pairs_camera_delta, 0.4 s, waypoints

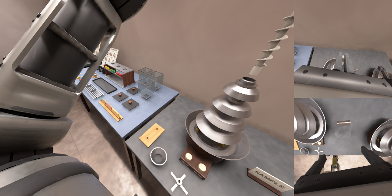R 445 137 168, 0 79 61, 85 32 -41, 110. L 338 -220 201, 62 23 75, 59 49 -64, 7. Base. Head 31 38. Camera 573, 0 -79 -61

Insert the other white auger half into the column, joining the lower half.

R: position x=+0 y=+0 z=+0 | L: position x=+0 y=+86 z=+66 rotation rx=-0.4 ry=-0.6 rz=+0.0 grip=-7 | base forward=+0 left=+0 turn_left=+0.0
